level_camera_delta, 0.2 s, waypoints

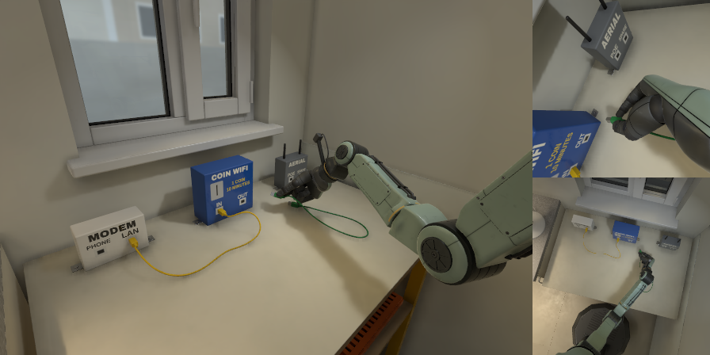R 67 408 793, -88 47 -2, 31 61 73, 1, tips 19 41 148, 22 68 150, 8 54 75, -14 51 67. Base. Camera 472, 1 40 91, 100 -3 0

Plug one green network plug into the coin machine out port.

R488501505484506507499t502513496i502488495m500499500r500499500 B500500500
